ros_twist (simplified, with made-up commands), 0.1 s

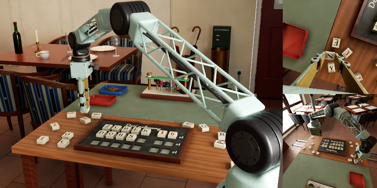R 863 -645 55, 1 -1 -100, -19 98 -1, 43. Base. Camera 79 854 690, 29 -90 -33, -95 -30 -2

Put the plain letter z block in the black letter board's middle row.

twist: {linear: {x: -0.117, y: 0.068, z: 0.058}, angular: {x: -0.02, y: 0.00, z: -1.06}}
gripper: {position: 0.034}
cmd_vel: {linear: {x: 0.000, y: 0.000}, angular: {z: 0.00}}
